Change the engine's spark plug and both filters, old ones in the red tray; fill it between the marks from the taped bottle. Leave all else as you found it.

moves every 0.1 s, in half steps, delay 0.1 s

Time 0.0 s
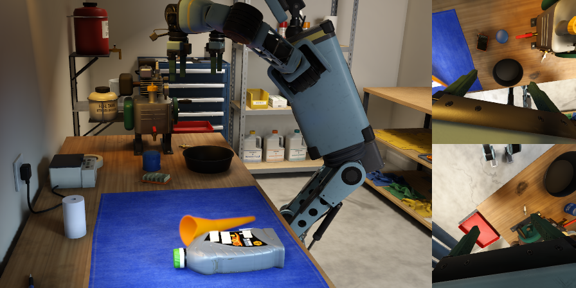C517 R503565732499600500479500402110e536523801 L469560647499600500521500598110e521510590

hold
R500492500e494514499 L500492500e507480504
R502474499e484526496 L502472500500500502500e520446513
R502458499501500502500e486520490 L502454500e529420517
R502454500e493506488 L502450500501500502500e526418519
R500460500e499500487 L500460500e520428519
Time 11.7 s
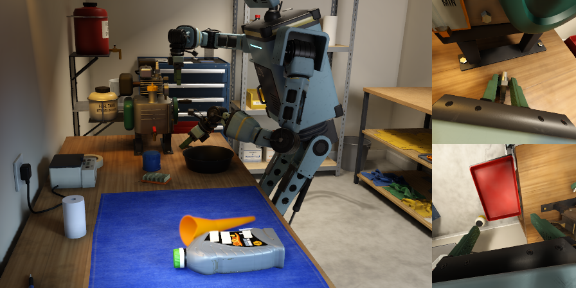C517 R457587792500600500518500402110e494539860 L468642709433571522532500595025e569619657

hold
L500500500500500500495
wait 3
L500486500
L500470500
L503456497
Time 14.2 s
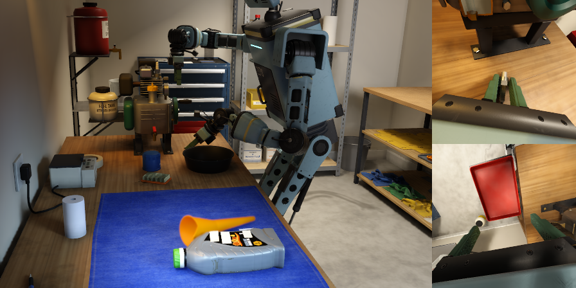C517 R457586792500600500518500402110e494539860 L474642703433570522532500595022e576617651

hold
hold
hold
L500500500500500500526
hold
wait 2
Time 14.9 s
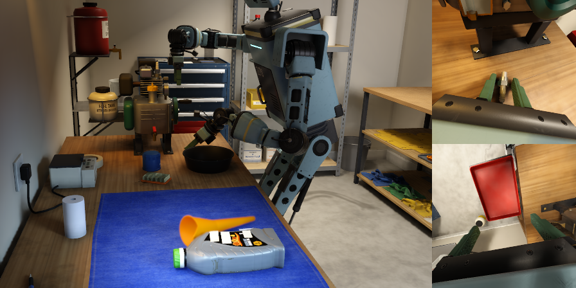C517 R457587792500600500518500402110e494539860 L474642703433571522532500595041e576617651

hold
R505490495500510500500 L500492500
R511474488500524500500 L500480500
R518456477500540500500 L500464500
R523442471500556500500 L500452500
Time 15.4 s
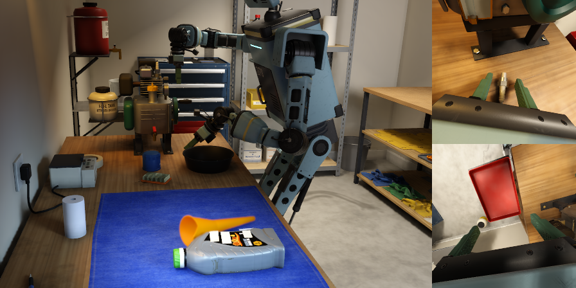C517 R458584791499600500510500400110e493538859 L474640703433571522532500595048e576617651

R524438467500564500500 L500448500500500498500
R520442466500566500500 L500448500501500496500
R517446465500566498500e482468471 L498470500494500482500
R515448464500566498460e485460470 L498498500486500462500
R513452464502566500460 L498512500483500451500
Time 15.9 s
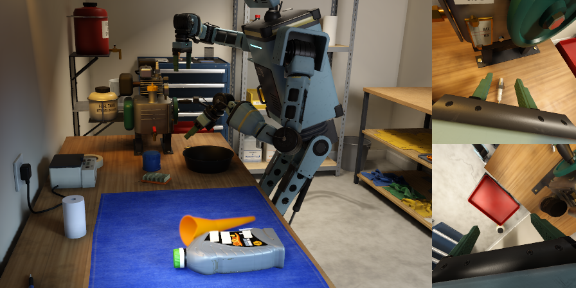C517 R464568782499600500453500412110e489531853 L475628703437575521531500595048e568616651

R511454463502566500460 L500514502482500446500
R511458463500566500460 L502510500486500462500
R509458463500566500460e493456470 L500502500493500484500
R506462465500566500469e499446471 L502500499499500496500
R505464462500566500500e499454471
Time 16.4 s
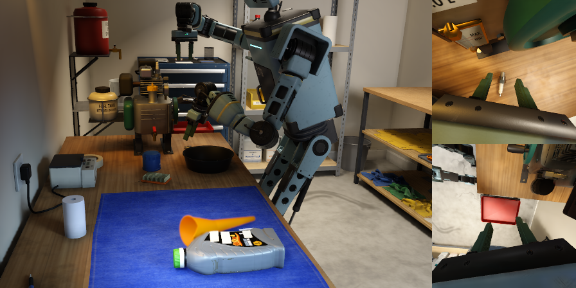C517 R467556772500600501410500456042e486521844 L474630703467594510531500595048e549613658

R501466461500568500500e496462466
R497470462500568500500
R497474462500566500500
R497474460500566502500
R495478460500566502500
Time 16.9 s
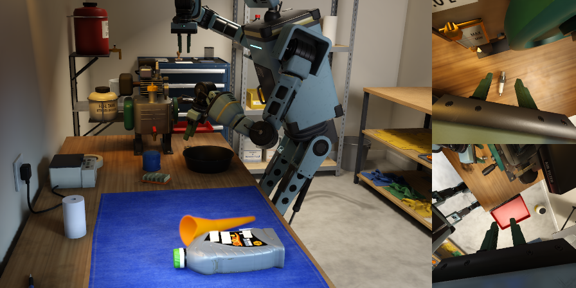C517 R467547762500600501402500517026e485510835 L474630703468594511531500595048e549613658

R491480461500566500500
R487484460500566500500e501470459
R487486460500564500500
R485488459500566500500
R483494459500566500500
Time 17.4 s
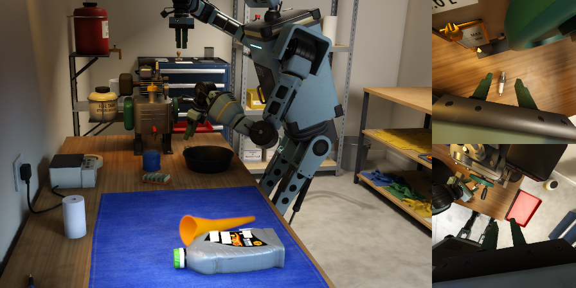C517 R465542751500600500430500572026e485503823 L474630703468594511531500595048e549613658

R481494459500566500500
R479498458502566500500
R477500460501566502500
R475502459500566502500
R471504458500566500500
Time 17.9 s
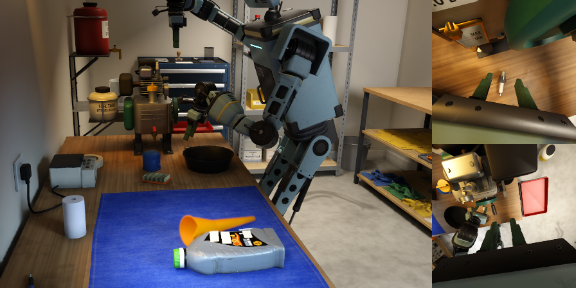C517 R459541739501600501486499599026e484499811 L475630703468594511531500595048e549613658

R469508456500566500500
R469510456500566502500
R467512455500566502500e506500442
R463518456500564500500e507504436
R459522455500564500500e505516433
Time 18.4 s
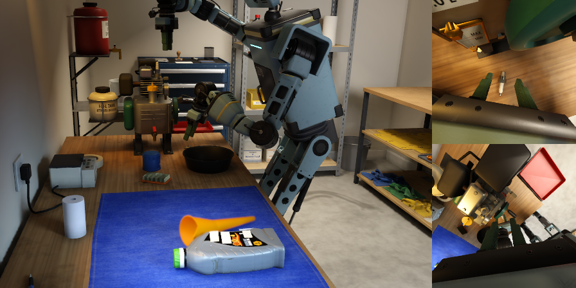C517 R451543727501600500547500588026e485499796 L475630703468594511531500595048e549613658

R464520461500556502500
R472520471500542502500
R483510484500524502500
hold
hold
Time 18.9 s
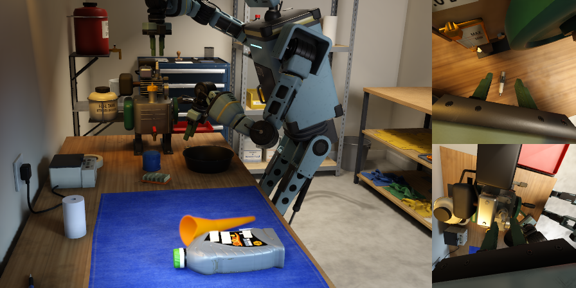C517 R443548718501600500581500559026e486504781 L475630703468594511531500595048e549613658

R500500500500500500500
hold
hold
R500512498
R501528494
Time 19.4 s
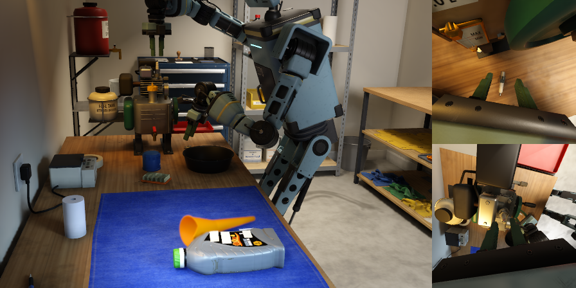C517 R443548718500600500581500558026e486504781 L475630703468594511531500595048e549613658

R499534494
R499530496
R500524498
R500520498
R500512500
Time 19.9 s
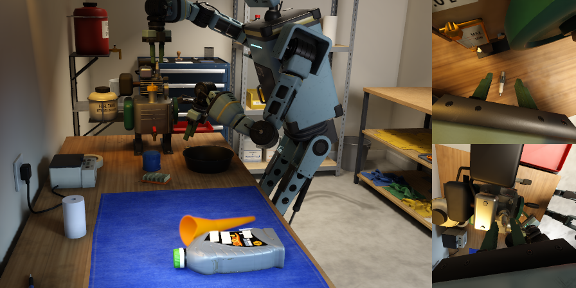C517 R443555717500600500581500558026e485507782 L475630703468594511531500595048e549613658

R500506500
hold
R500500500500500500474
hold
hold
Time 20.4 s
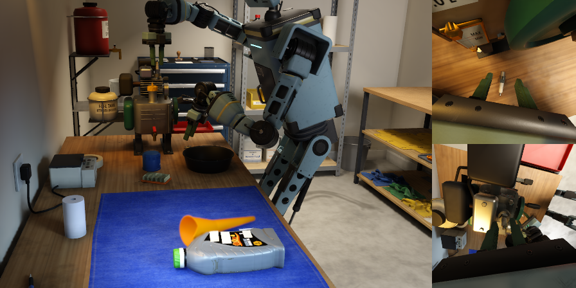C517 R443557717500600500581500558019e484507782 L475630703468594511531500595048e549613658

hold
hold
hold
R500500500500454500500
R500500500500408500500
R500500500500392500500
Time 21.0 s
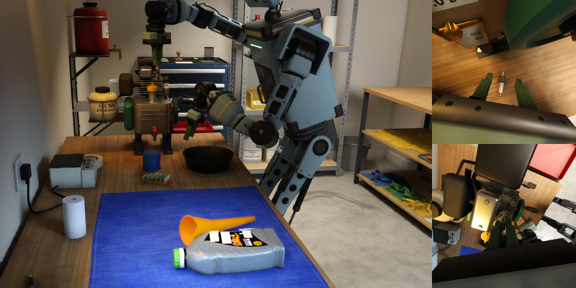C517 R443557717500600500565500576010e484508782 L475630703468594511531500595048e549613658

R498500500500392500500
R499500498500392500500
R499500498500392500500
R499500498498392500500
R499500498498392500500
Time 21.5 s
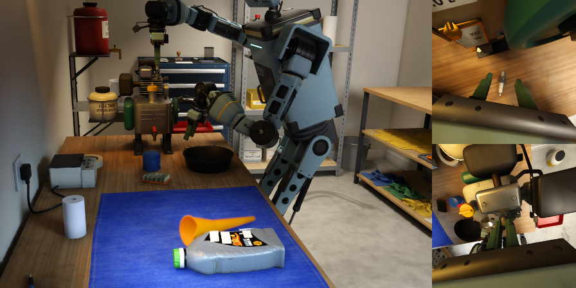C517 R443557717500600500470500595010e483511782 L475630703468594511531500595048e549613658

R499500496500392500500
R499500496498392500500
R499500496498392500500
R499500496498392500500
R501500496498392500500
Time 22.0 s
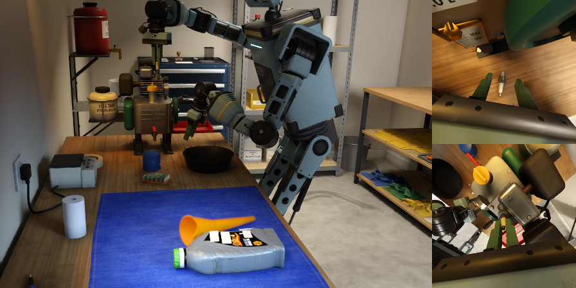C517 R443557717500600501403500525010e482513783 L475630703468594511531500595048e549613658

R501500494498392500500
R501502494498390500500
R501502494498390500500
R503502495499392498500
R503502495499392498500e500502500
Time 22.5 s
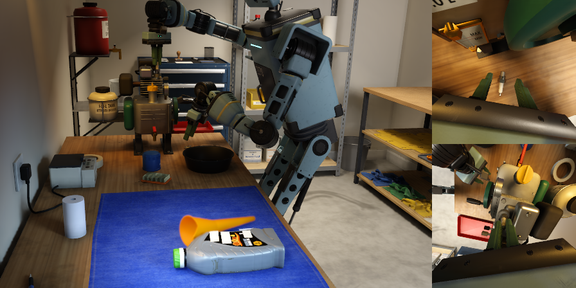C517 R442557717500600500428500430010e481516783 L475630703468594511531500595048e549613658

R503502495499392498500
R503502495498392500500 L500500500
R505502497498392500500
R505502497500390498500
R505502497500390498500
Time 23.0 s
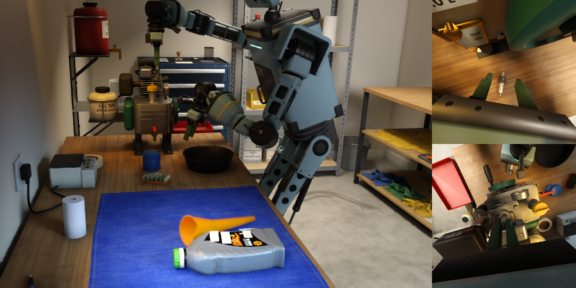C517 R442556717499600500521500402010e480517783 L474630703468594511531500595048e549613658

R505502497500398498500
R504502499500436498500
hold
hold
hold
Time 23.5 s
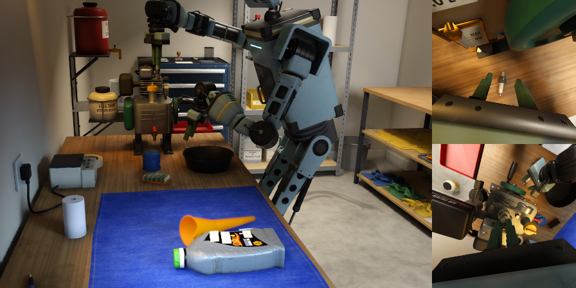C517 R442556717500600500572500431010e480518783 L474630703468594511531500595048e549613658

R504502499500500498510
hold
hold
hold
R500500500500526500500
R500500500500568500500
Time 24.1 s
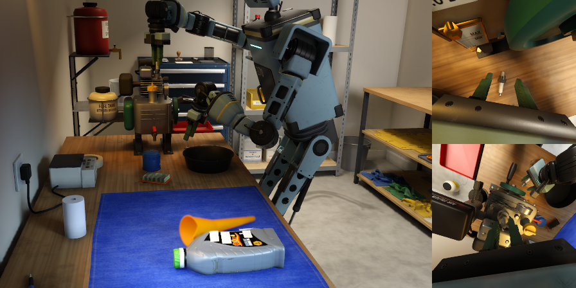C517 R443557717500600500572500431020e480518783 L475630703468594511531500595048e549613658

R500500500500596500500
R500500500500604500500
R498500500500606500500
R498500500500606500500e504488501
R500500500500606500500
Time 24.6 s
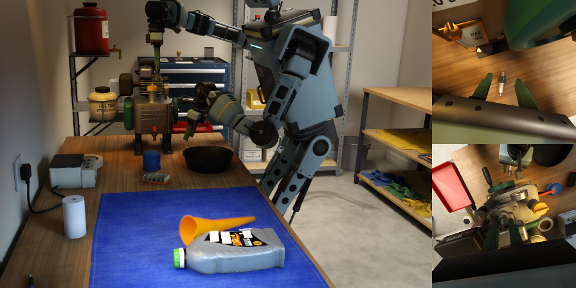C517 R443557717500600500497500400020e480517783 L474630703468594511531500595048e549613658

R500498500500606500500
R500500500500606500500
R500500500500606500500
R500500500500606500500
R500498500500606500500
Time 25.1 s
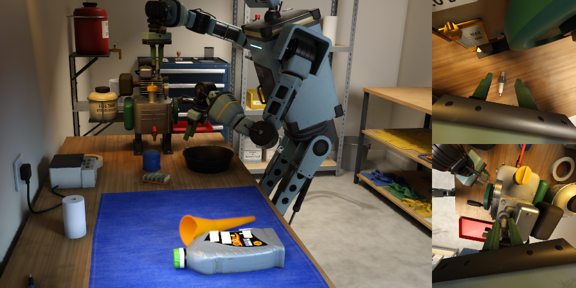C517 R443557717500600500414500449020e481515783 L474630703468594511531500595048e549613658

R500500500500606500500
R500500500500606500500
R500500500500608500500
R500500500500608500500
R500500500500606500500e506484499
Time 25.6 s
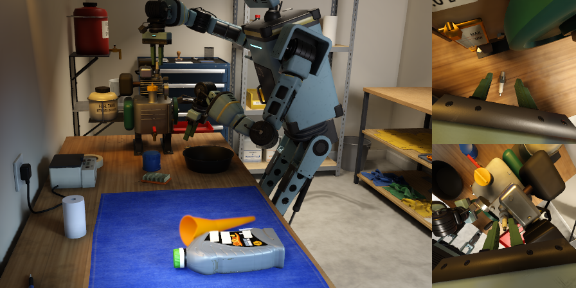C517 R443557717500600500411500545020e481513783 L474630703468594511531500595048e549613658

R500500500500606498500
R500498500500606498500
R500500500500606500500
R500500502502606500500
R500500500500606500500
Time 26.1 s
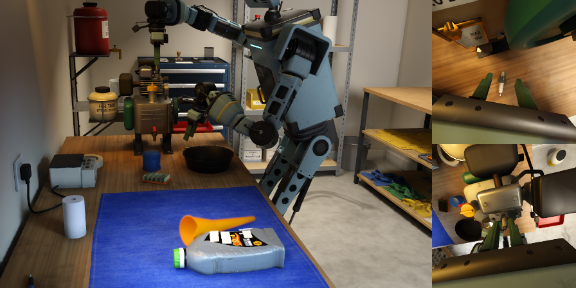C517 R443557717500600500490500599020e483510782 L474630703468594511531500595048e549613658

R500500500500606500500
R500500500500606500500
R500500500500582500500
R500498500500540500500
R500500500
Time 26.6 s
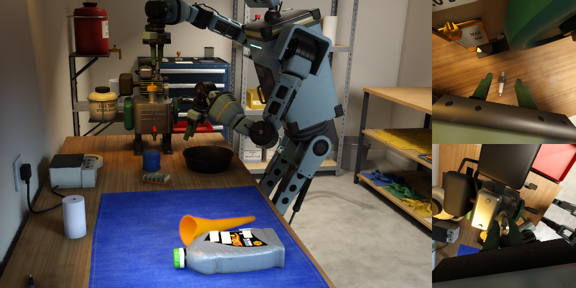C517 R443557717500600499574500567020e484508782 L474630703468594511531500595048e549613658

hold
R500502500500498500480
R500500500
R500500500500500500500
hold
